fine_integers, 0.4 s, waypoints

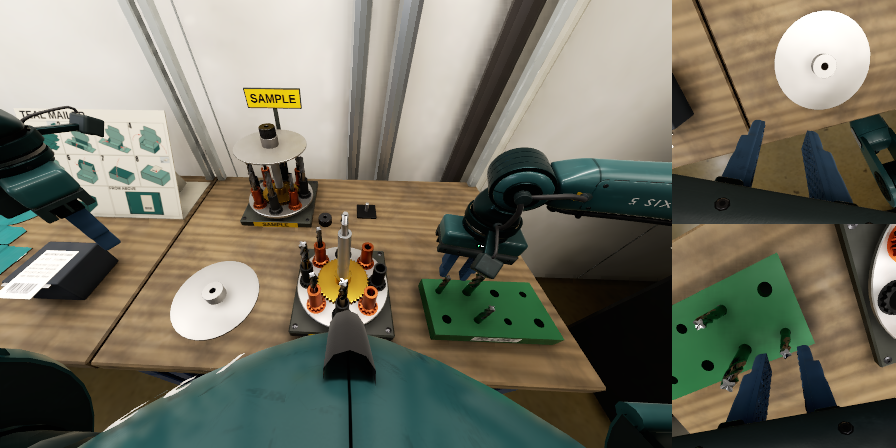R 349 -212 118, 0 0 -100, 19 98 0, 25. L 319 371 230, 0 -1 -100, -50 -87 0, 36. Base. Camera 110 3 487, 69 3 -72, 4 -100 0
34894,-21155,11781,3052,31249,-26,2547,31949,37106,23036,30315,-8079,71,3575,0,0,0

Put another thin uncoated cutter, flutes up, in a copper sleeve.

35151,-21076,7345,3068,31246,-38,2548,31960,37109,23052,30317,-8081,68,3575,2,-3,0
